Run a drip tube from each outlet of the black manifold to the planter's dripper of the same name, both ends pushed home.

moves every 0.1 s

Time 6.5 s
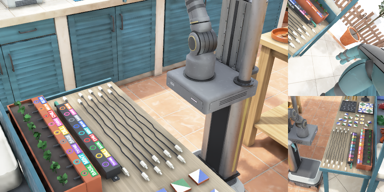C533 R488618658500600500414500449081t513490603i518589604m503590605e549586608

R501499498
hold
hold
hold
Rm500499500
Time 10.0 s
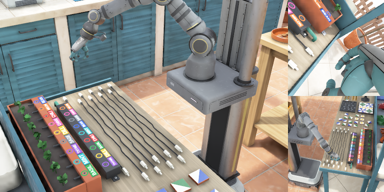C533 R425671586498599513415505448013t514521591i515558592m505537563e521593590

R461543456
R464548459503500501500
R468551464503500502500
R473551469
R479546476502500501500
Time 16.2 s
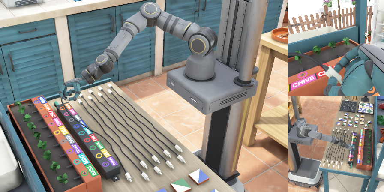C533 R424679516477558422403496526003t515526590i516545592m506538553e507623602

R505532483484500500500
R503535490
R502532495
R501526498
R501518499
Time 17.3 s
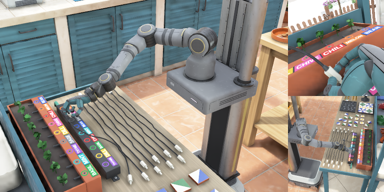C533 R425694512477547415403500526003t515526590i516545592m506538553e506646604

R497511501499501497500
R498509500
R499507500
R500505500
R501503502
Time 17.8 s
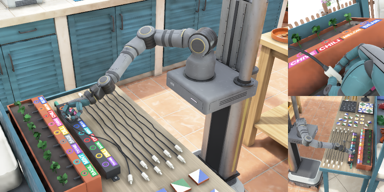C533 R424698512478547415404503527003t515526590i516545592m506538553e505648603

R501500503
R501499505
R501499506i504483487
R502499506
R502499507
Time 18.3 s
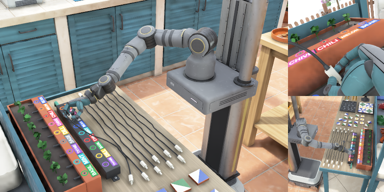C533 R425698513478547415404503527003t515526590i516545592m506538553e506648604

R502500507
R502500507
R501500505
R500500502
R499500499
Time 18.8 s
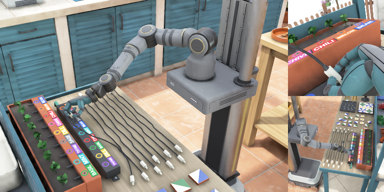C533 R425698515477547415404503527003t515526590i516545592m506538553e507647606

R499500497
Rt501514493i504484488
hold
R500500499
hold
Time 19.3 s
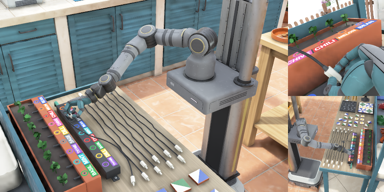C533 R425698515478547415404503527003t515526590i516545592m506538553e506647606

hold
hold
R500499500
R500497500
R500495500
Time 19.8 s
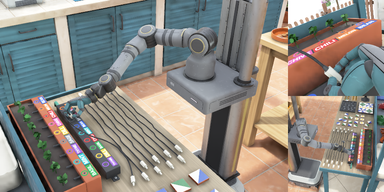C533 R425697515478547415404503527003t514526590i516545592m506538553e506647606

R500493499
hold
hold
hold
hold
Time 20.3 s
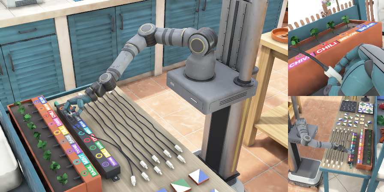C533 R425696514478547415404503527003t514526590i516545592m506538553e506646606

R498500498
R498501495
R497501492
R498502491
R498502494
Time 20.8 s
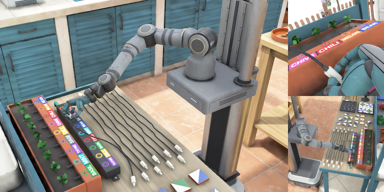C533 R424696512478547415404503527003t514526590i516545592m506538553e505646604

R498504497
R499504499
R500504499
R501502501
R501500504
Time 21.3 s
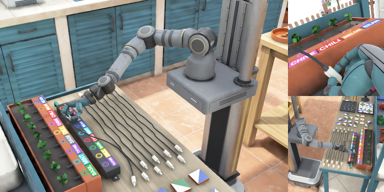C533 R424698512478547415404503527003t514526590i516545592m506538553e505647603

R501499506
R501499506
R502499506
R502499506
R502499506
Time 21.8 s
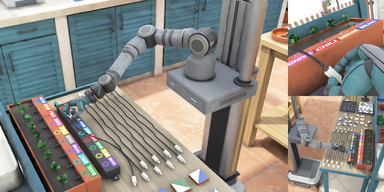C533 R425697514477547415404503527003t514526590i516545592m506538553e506647605

R501500505
R501500504
R500500502
R500500499
R499500497
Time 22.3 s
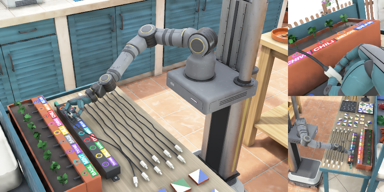C533 R425697515478547415404503527003t514526590i516545592m506538553e507647606

hold
hold
Rt501514494i504483487
hold
hold
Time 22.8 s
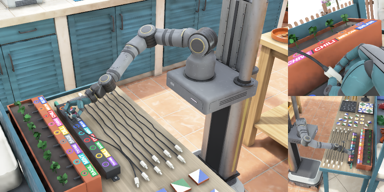C533 R425697515478547415404503527003t514526590i516545592m506538553e506647605

hold
hold
hold
hold
hold
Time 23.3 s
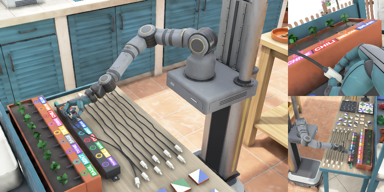C533 R425697515478547415404503527003t513526591i516545592m506538553e506647605

hold
hold
hold
hold
hold
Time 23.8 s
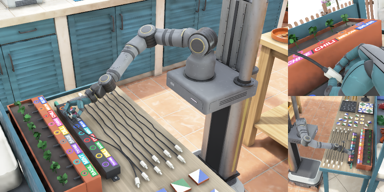C533 R425697515478547415404503527003t513526591i516545592m506538553e506647605

hold
hold
hold
R500498500497500500500
R500496500494500499500t504515492
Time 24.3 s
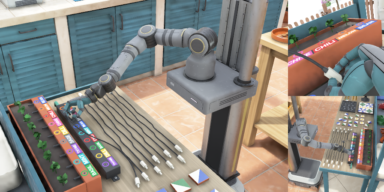C533 R425697515478546414404503527003t513526591i516545592m506538553e506647605

R499495499491500499500
R499495498488501499500
R499497496487501499500
R499499495486501499500
R499500496487501499500
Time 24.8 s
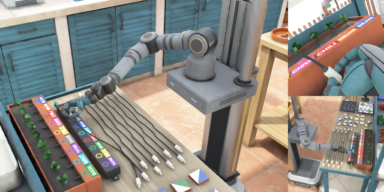C533 R424695513477531408404510527003t514526591i516545591m506538553e509656607

R500501496489500499500
hold
hold
hold
hold
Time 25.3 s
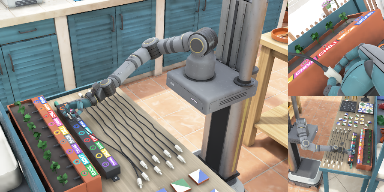C533 R425696513478525406404512526003t514526591i516545591m506538553e511663607

hold
hold
hold
hold
hold
R499500499500500503500
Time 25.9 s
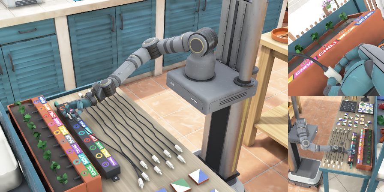C533 R425696513478525406404512526003t515526591i516545591m506538553e511663607

R499501499501500505500
R499503500501501505500
Re502505499
R500503500
R500503500
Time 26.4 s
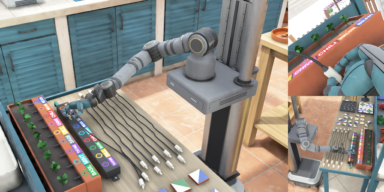C533 R424696512476524406404507527003t515526591i516545591m506538553e512666606

R500504500e499499499
R500504501e499498500
hold
hold
hold
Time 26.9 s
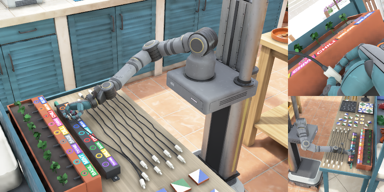C533 R424697513476524406404507527003t515526591i516545591m506538553e512666606

hold
Rt501515492i504485488
hold
Ri503485490
R500501500t500513494i503487491
Rt500512495
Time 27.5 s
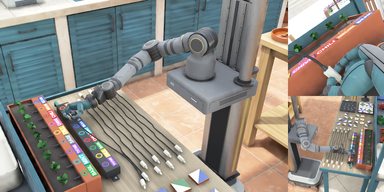C533 R424698513476524406404507527003t515526591i516545591m506538553e512666606

R500501501501500500500t500511495i502488492e498494501
R500501501502500499500t500510495e496489501
R501501502503500499500i502489493e495486502
R501501503504500499500e495485502
R501502503504500499500e495485502
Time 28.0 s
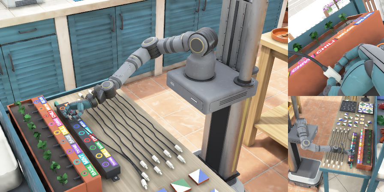C533 R425698513476527407404507527004t515525591i516545592m506538553e511662606

R501502503505500499500e495485501
R501502503505500499500t500509495i502489493
R501502503505499498500
R502503503505499498500
R502503503504500498500
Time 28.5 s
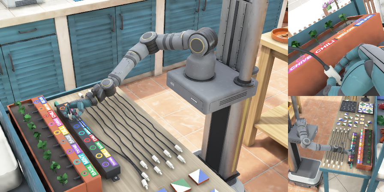C533 R425698514477533409404507527004t515525591i516545592m506538553e508655606

R502503503503500499500
hold
R501503502
hold
hold
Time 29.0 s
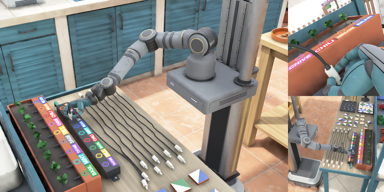C533 R425698514477536409404507527004t515525591i516545592m506538553e508653606

hold
R502503502503500499500t500514493i503485488
R502502502506500498500t500516491i504483486
R502502503508500497500t501518491i505481485
R502502503509500497500i504481485
R501503503507500498500
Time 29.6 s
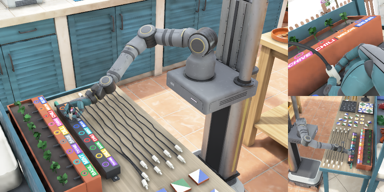C533 R425698514478542412404507527003t515526590i516545592m506538553e506646605

R501504503506500498500
R501506503
R501508503
R501509503
R501509503
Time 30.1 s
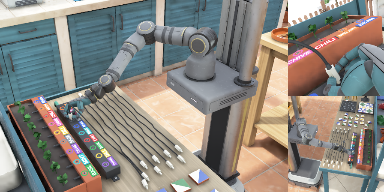C533 R425698514478547414404506528003t515526590i516545592m506538553e505642603

Rt502519490i504482486
hold
R502505503
hold
hold
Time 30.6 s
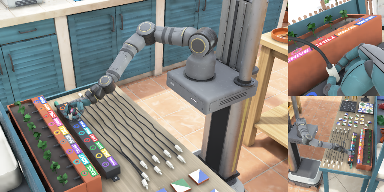C533 R425699514478547414404506528003t516527590i516545593m506538553e505643603

R502504503t501514493i503485490
R502502503t500505498i501494497
Rt500499500i500501500
R501500502501500500500t500499500
R501493501503499501500t500498499i500501499
R500486499506498502500t500497499i500501499
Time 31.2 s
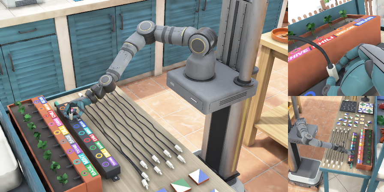C533 R425699515479548415404506527006t516524590i516548593m506538553e505642603

R500481498508497503500t499495500i499506499m500500501
R500481498509497503500t498495500i499508498m500499505
R500485498507498502500t498499501i499506499m500498506
R500490499t499502500m500499506
Rt500504500i499500500m500500505
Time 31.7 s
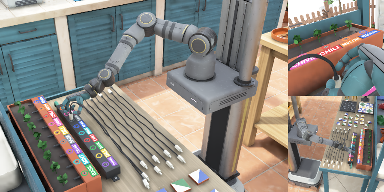C533 R425693514479555419403500525012t514521590i515555592m506536559e504631600

R500498500501500500500i500499500
Rt500502500
hold
hold
Rm500500501
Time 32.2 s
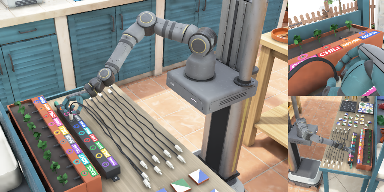C533 R425692514479556420403500525009t515524590i515554591m506537562e504630599

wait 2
R500500501t500501500i500498500
R500501502t500504500i500495500
hold
R500502501t500504500i501495500
R500503501
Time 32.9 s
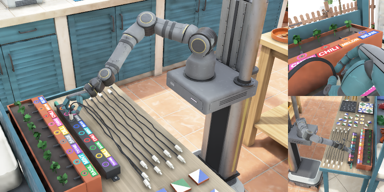C533 R425693515479556420403500525003t515528590i515550592m506537562e504630600

R500504500
R500506500t500497500
R499508499t500502498i501495497m500500499
R500510498t500509495i502489494m500500497
R500512497t501516491i503485490
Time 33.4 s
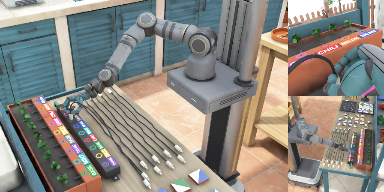C533 R425694515479556420403500525000t517529589i516545589m506537561e504631600

R501514496t500517491i503485491m500500497
R501516496m500500497
R502518496t500516492
R502519496m500500497
Ri503485492
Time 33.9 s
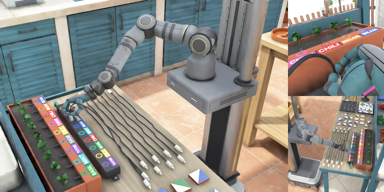C533 R425695514478556420403499525000t517531588i516545589m506537557e504633599

Rt500514493i502486492m500500497
Rt500513494i502487493
Ri502487494m500500498
Rm500501498
hold
R501511499t499511495i501489495m500501500
R500504500t498503499i500498499m500499504
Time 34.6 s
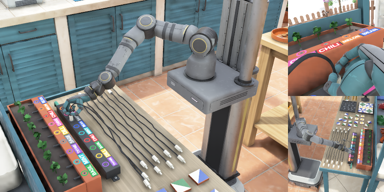C533 R425695514478556420403498525000t517530588i517545589m506538553e503633599

R501498504t497494503i498508502m500499507
R502492511t497491503i498513503m499500506
R503481520500499499500t497489503i498514503m499500505
R505467526500496500500t497491501i498509501m500500504
R512459519501494500500t499497500i499502500
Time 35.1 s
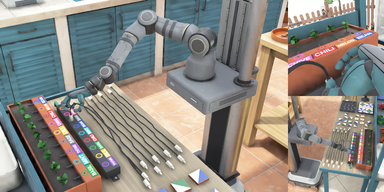C533 R426690519480556420403500524015t514520591i515559592m505537561e506628603

R523458501502491499500t500501500
R535466478503490499500
R542477460503489499500
R546489449503488499500
R547496445503488499500
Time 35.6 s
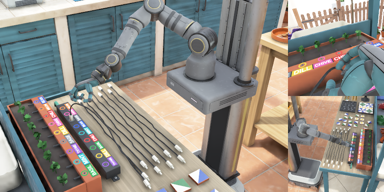C533 R439678511491559420401500511014t514521591i514558592m505537563e511613601

R547499443504487499500
R547500443504488499500
R548500443504488499500e496489465
R548499442503488499500e497491463
R548499443503488499500e498492461
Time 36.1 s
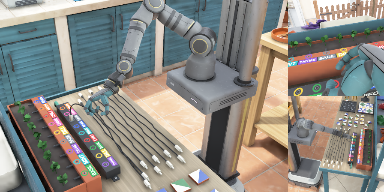C533 R459678488505563423400501494014t514521591i514558592m505537563e509607588

R548499443503487499500
R547500443503487499500
R547500443503488499500
R547503443503488499500
R546508444503488499500
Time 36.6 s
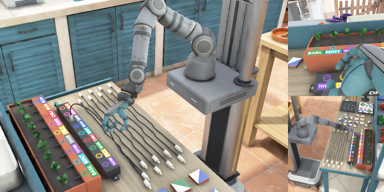C533 R479678465519566428403503477014t514521591i514558592m505537563e510604570

R544519447503488499500
R541531451504488499500
R534542458504488499500
R527548467503489499500
R520547476503490499500
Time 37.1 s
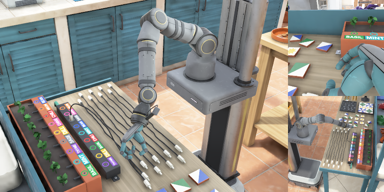C533 R495690446532569435408506461014t514521591i514558592m505537563e510612551

R514541484502491499500
R509529489502493500500
hold
hold
hold
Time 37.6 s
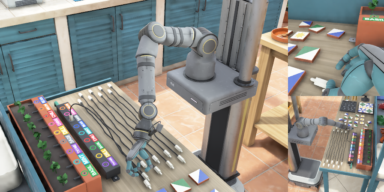C533 R499702441538571440412508453014t514521591i514558592m505537563e508622546

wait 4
R499499501
hold
hold
R502502498
R504505494
R507509490
R508512487
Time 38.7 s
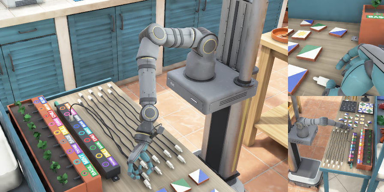C533 R500704439538571440412508453014t514521591i514558592m505537563e509623544

R508515487
R507517490
R504514494
R502510497t500502499i500497500e497514500
R501506499t501504499i501495500e497510501
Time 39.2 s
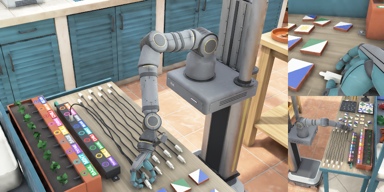C533 R502709436538571440412508453012t514522591i514557592m506537563e510629540

Re498506501
Rt500499500i501495500
Ri500495500
hold
Ri500495500
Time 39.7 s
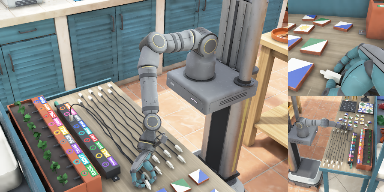C533 R502710436538571440412508453009t514521591i515550591m506537562e509630541

hold
Ri501496501
Ri501496500
R499499501t500503499i500499499
R498495503t501509497i501494496m500500498
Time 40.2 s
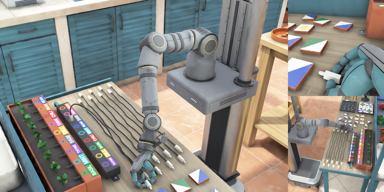C533 R502710436538571440412508453007t514522590i516546592m505537563e509630541

R495488505501499501500t501515494i502489492m500500497
R491479508503497505500t501512495i502490493
R487471510506494509500t501511495i502488493m500500497
R484464511509492513500t501507497i501492496m500500497
R482459510510491515500
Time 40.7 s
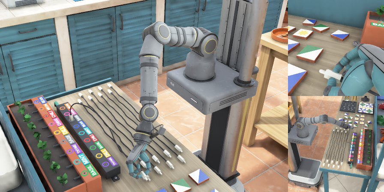C533 R498701439534578448415502448004t514525591i516546591m506537558e512619541

R480457510511490517500m500500497
R479456508512490518500t501508495i502491495
R478455507512490519500t501507496m500500497
R478453506512490519500i501492496
R478453507512490519500t502508495i502491495m500500498
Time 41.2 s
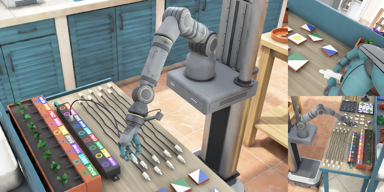C533 R489684442518592466424491436004t514525591i516546591m506537554e530602534

R476455508512490519500t501510495i502489494m500501498
R474459510513490519500t501508495i502491495
R469464512513490519500t501507496i502492496
R465471514513490519500t501506496i501492496
R462479516513490519500
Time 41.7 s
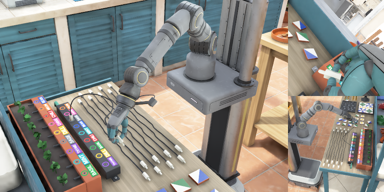C533 R477669447497599484437485423004t514525591i517546592m506538553e540597532

R459487518512489519500
R458492519512489519500
R456496520512489519500
R457498520512490519500t501508496i502491495
R457499520512490519500t501510495i502489494
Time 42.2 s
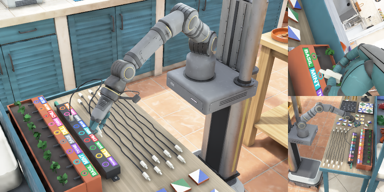C533 R460666455472596498454485413004t515525591i516546591m506538553e536599532

R457498520512490519500t502512494i503488493
R457498519513489519500t502513492i503486491
R457498520513489519500t502515491i503485490
R457499520512490519500t502516491
R457501520512490519500
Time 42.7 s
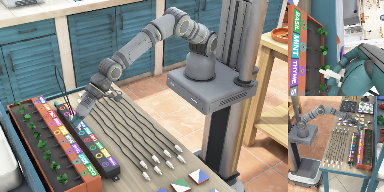C533 R442666463447585508471491405004t514525591i516546591m506538553e529603534

R458505519511490518500
R461512517511491516500
R467523515509492514500
R476531511507494511500
R486535507504496507500
